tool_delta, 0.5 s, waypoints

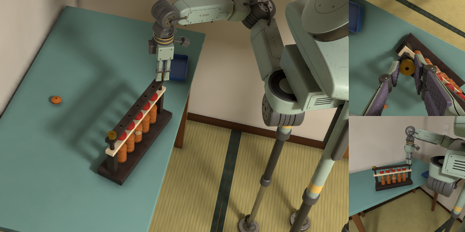R 49 1328 1350, 0 100 0, 21 0 -98, 25. Base. Camera 2300, 5 75 66, 100 -7 0

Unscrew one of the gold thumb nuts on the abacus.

R500500500500500542510 B500500500
